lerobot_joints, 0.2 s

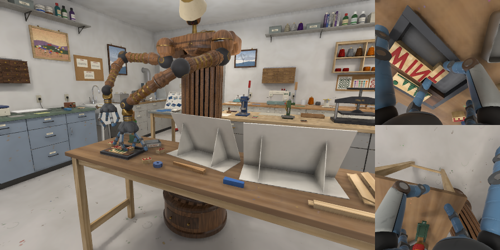R joints 91 100 -134 115 80 -46 -126, 392 -611 907, 0 1 -100, -86 51 0, 58, tips 0 -39 179, 147 0 157, 0 39 179, -146 0 157. L joints -8 79 -119 73 87 -59 85, 588 -204 830, 0 0 -100, -100 -1 0, 46, tips 0 33 179, 136 0 166, 0 -33 179, -136 0 165. Torso joints 454. Base. Camera 1493 707 1236, -87 -46 -20, -47 88 0
{"right_j1.pos": 91.0, "right_j2.pos": 100.4, "right_j3.pos": -133.8, "right_j4.pos": 114.6, "right_j5.pos": 80.4, "right_j6.pos": -45.7, "right_j7.pos": -125.9, "right_grip.pos": 30, "right_thumb_x.pos": 0.0, "right_thumb_y.pos": -39.1, "right_thumb_z.pos": 179.2, "right_index_x.pos": 146.6, "right_index_y.pos": -0.3, "right_index_z.pos": 157.0, "right_middle_x.pos": 0.0, "right_middle_y.pos": 38.6, "right_middle_z.pos": 179.0, "right_ring_x.pos": -146.1, "right_ring_y.pos": 0.0, "right_ring_z.pos": 157.4, "left_j1.pos": -7.8, "left_j2.pos": 79.2, "left_j3.pos": -119.1, "left_j4.pos": 72.7, "left_j5.pos": 87.5, "left_j6.pos": -59.2, "left_j7.pos": 84.8, "left_grip.pos": 24, "left_thumb_x.pos": 0.0, "left_thumb_y.pos": 32.8, "left_thumb_z.pos": 178.9, "left_index_x.pos": 136.1, "left_index_y.pos": 0.0, "left_index_z.pos": 165.8, "left_middle_x.pos": -0.2, "left_middle_y.pos": -33.2, "left_middle_z.pos": 179.2, "left_ring_x.pos": -136.2, "left_ring_y.pos": 0.0, "left_ring_z.pos": 165.2, "t1.pos": 454.3, "forward.pos": 0.0, "left.pos": 0.0, "turn_left.pos": 0.0}

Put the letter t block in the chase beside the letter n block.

{"right_j1.pos": 91.0, "right_j2.pos": 100.4, "right_j3.pos": -133.8, "right_j4.pos": 114.6, "right_j5.pos": 80.5, "right_j6.pos": -45.7, "right_j7.pos": -125.9, "right_grip.pos": 30, "right_thumb_x.pos": 0.0, "right_thumb_y.pos": -39.1, "right_thumb_z.pos": 179.2, "right_index_x.pos": 147.0, "right_index_y.pos": -0.3, "right_index_z.pos": 156.7, "right_middle_x.pos": 0.2, "right_middle_y.pos": 39.1, "right_middle_z.pos": 179.3, "right_ring_x.pos": -147.0, "right_ring_y.pos": 0.0, "right_ring_z.pos": 157.1, "left_j1.pos": -7.8, "left_j2.pos": 79.2, "left_j3.pos": -119.1, "left_j4.pos": 72.7, "left_j5.pos": 87.3, "left_j6.pos": -59.2, "left_j7.pos": 84.9, "left_grip.pos": 25, "left_thumb_x.pos": 0.0, "left_thumb_y.pos": 33.8, "left_thumb_z.pos": 179.0, "left_index_x.pos": 136.3, "left_index_y.pos": 0.0, "left_index_z.pos": 165.6, "left_middle_x.pos": -0.2, "left_middle_y.pos": -34.2, "left_middle_z.pos": 179.2, "left_ring_x.pos": -136.8, "left_ring_y.pos": 0.0, "left_ring_z.pos": 164.8, "t1.pos": 454.3, "forward.pos": 0.0, "left.pos": 0.0, "turn_left.pos": 0.0}
